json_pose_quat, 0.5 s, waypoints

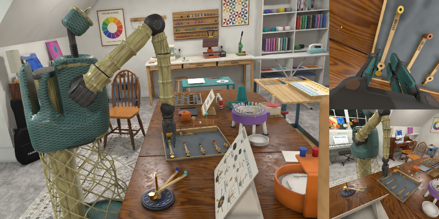R 527 -193 826, 0 -1 -100, 98 -20 1, 26. Base. Camera 132 -1646 1560, 24 92 -32, 96 -27 -8
{"arm": {"position": [0.527, -0.193, 0.826], "rotation": [0.004, 0.773, 0.634, 0.000], "gripper": 0.026}, "base": [0.000, 0.000, 0.000]}

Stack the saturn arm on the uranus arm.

{"arm": {"position": [0.529, -0.193, 0.788], "rotation": [0.004, 0.776, 0.631, 0.003]}}
